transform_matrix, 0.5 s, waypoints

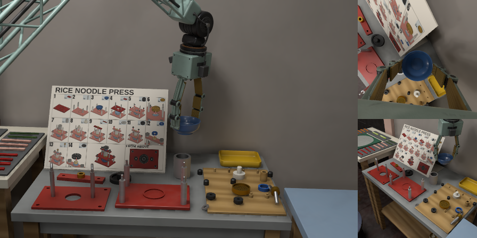R 848 400 938, -3 8 -100, 88 47 1, 105. Camera 194 -965 1406, 40 87 -30, 91 -41 3
matrix: -0.466 0.884 -0.030 0.848 0.881 0.467 0.083 0.400 0.087 0.013 -0.996 0.938; gripper: 0.105

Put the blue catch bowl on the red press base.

matrix: -0.694 0.717 -0.059 0.767 0.714 0.697 0.065 0.314 0.087 0.003 -0.996 0.914; gripper: 0.102
